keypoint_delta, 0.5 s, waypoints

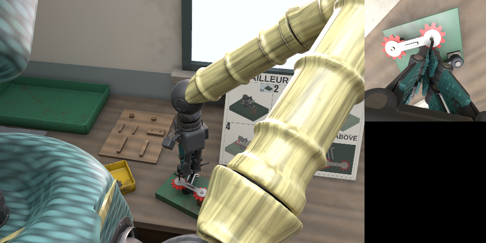R 17 777 776, 3 100 -4, -41 5 91, 3. Camera 897, -1 62 78, 100 1 0

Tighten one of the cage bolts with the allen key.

R504501489490500502506500497
